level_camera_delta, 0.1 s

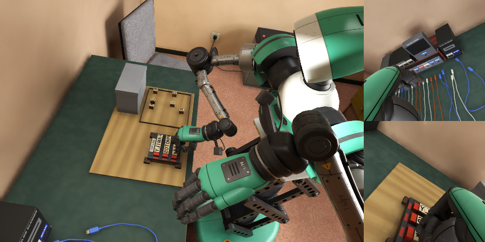R 83 825 586, -30 95 -4, -94 -29 17, 0, tips 21 44 80, 18 45 124, 6 43 74, -10 40 66, -23 39 60. L 107 452 221, 0 100 0, 98 0 19, 96, tips 15 12 123, 21 -106 124, 4 -106 125, -13 -107 122, -28 -104 102. Base. Camera 902, 9 74 67, 99 -12 0

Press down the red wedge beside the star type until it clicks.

R509467512499514489500t500500500i500502501m500500501r500500499l500499500 L499500500 B500500500
